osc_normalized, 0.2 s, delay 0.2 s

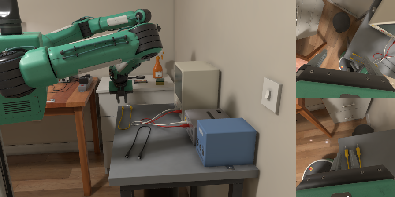R 486 169 53, 13 48 -86, 96 -26 0, 24. L 638 255 252, 0 0 -100, 0 -100 0, 110. Base. Camera 190 -1093 470, 31 90 -30, 94 -33 -2

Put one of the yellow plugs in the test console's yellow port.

[0.002, 0.010, -0.091, 0.000, 0.000, 0.000, 0.56, 0.000, 0.000, 0.000, 0.000, 0.000, 0.000, -1.00, 0.000, 0.000, 0.000]
